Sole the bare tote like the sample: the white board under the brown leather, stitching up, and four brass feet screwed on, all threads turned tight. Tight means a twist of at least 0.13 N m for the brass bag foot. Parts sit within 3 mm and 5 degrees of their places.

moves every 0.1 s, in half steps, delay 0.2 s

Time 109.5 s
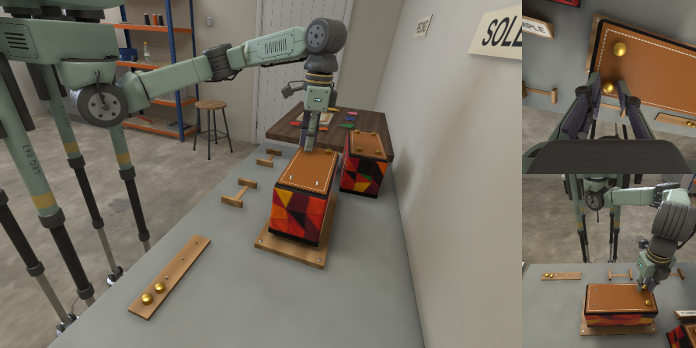C530 R534561401500600500489500401025e468521459

R445480440500472500503
R432490426500468500500
R428496419500468500500
R424498417500468500500
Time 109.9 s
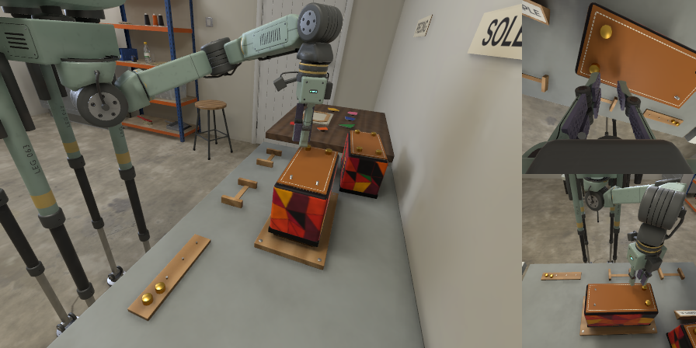C530 R527555393500600500502500400026e468517458

R426500420499468503500e504472475
R426500420499468503500
R426502420498468501500
R426506420498470501500
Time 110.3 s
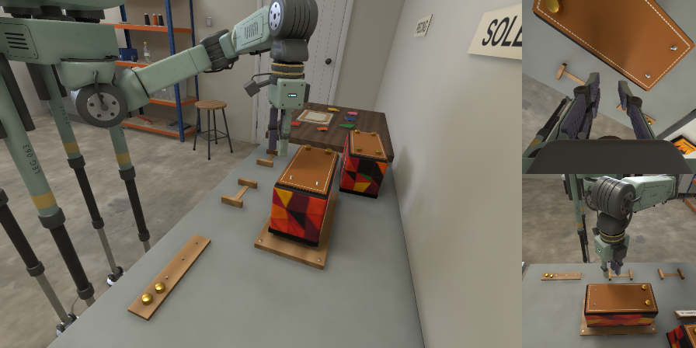C530 R511555376500600500526500404028e468512453

R427512422498470501500e525504456
R426520420500468500500e529510451
R430530423498468501500e533516444
R431538424498468501500e533522442
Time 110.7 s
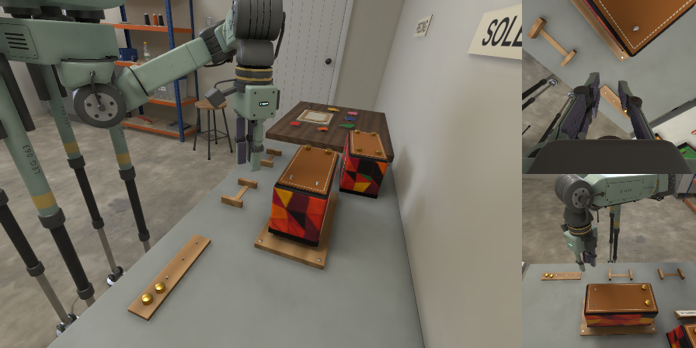C530 R495556359500600500548500412028e471508445

R433544428498468501500e527514438
R433550428498466501500e521506432
R436550428500468500500e527526427
R436550428500468500500e527530422
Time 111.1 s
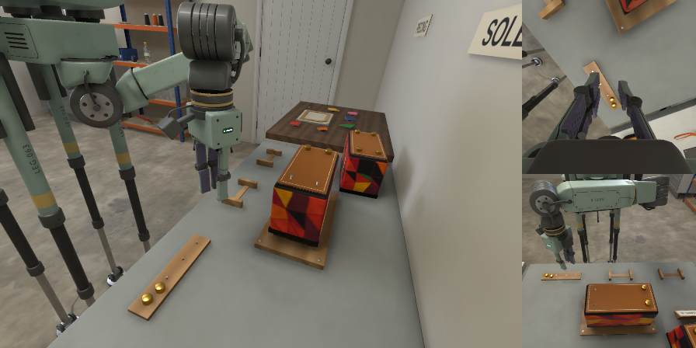C530 R480564342500600500567500426028e478511432

R434552429498468501500
R435556431498468501500
R441558437498468501500
R455558450498472501500
